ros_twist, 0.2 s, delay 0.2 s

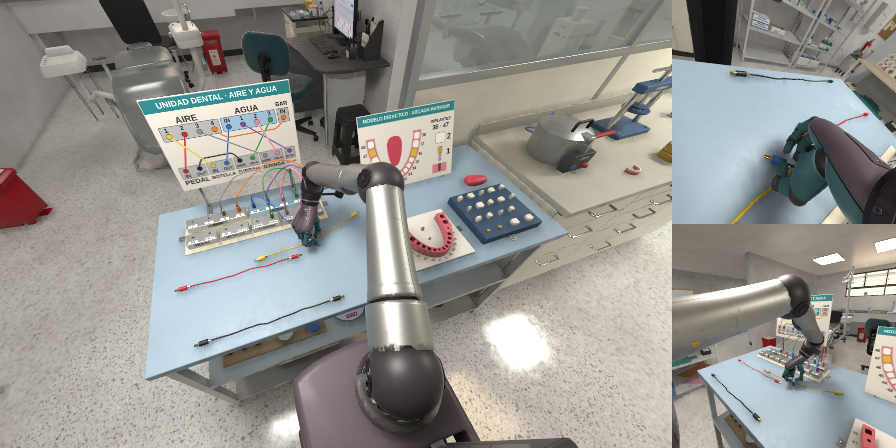R 567 15 840, -12 -12 -99, -69 72 0, 5, tips 18 32 105, 18 61 107, 6 44 72, -10 40 65, -21 39 59. Base. Camera 16 128 1605, 60 -21 -77, -33 -94 0

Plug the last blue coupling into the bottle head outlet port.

twist: {linear: {x: 0.000, y: 0.006, z: -0.016}, angular: {x: 0.00, y: 0.00, z: 0.00}}
gripper: {position: 0.007}
thumb: {thumb_x: 0.000, thumb_y: 0.000, thumb_z: 0.000}
index: {index_x: 0.000, index_y: 0.000, index_z: 0.000}
middle: {middle_x: 0.000, middle_y: 0.000, middle_z: 0.000}
ring: {ring_x: 0.000, ring_y: 0.000, ring_z: 0.000}
little: {little_x: 0.000, little_y: 0.000, little_z: 0.000}
cmd_vel: {linear: {x: 0.000, y: 0.000}, angular: {z: 0.00}}
